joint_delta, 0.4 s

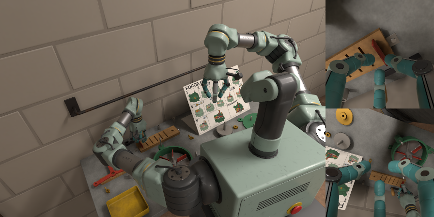R joints 116 23 -74 106 -109 135 131, 376 -66 390, 0 0 -100, 0 100 0, 31, tips 0 -24 147, 20 12 147, -20 12 147. L joints 74 34 -73 76 -145 111 105, 602 248 66, 7 2 -100, -21 98 1, 19, tips 0 17 147, 15 -9 147, -15 -9 146. Torso joints 274. Base. Camera -255 320 876, 78 -20 -59, -32 -94 -10

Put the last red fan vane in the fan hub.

R500500500500500500500501t500500500i501500500m499500500 L490499502498496489504505t500504500i503498500m497498500 B500500500
